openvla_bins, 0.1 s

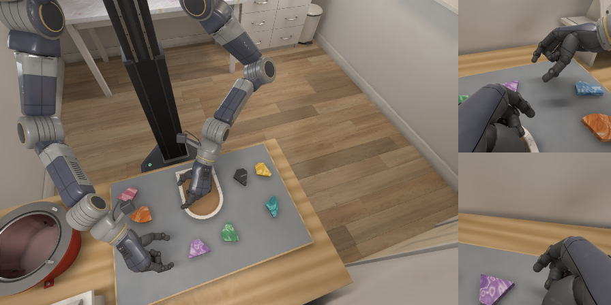R -176 283 625, 58 26 77, 29 82 -50, 38, tips 15 10 125, 15 84 125, 6 43 74, -10 40 66, -22 39 60. L -153 136 708, -63 53 56, -24 -83 51, 44, tips 15 -6 124, 14 -87 125, 6 -44 75, -10 -40 67, -22 -39 60. Base. Camera 763, 4 -53 -85

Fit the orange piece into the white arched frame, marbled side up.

128 128 128 128 128 128 102 128 128 128 128 128 128 128 128 128 128 128 128 128 128 128 108 136 125 127 135 139 119 128 128 128 128 128 128 128 128 128 128 128 128 128 128 128 128 128 128
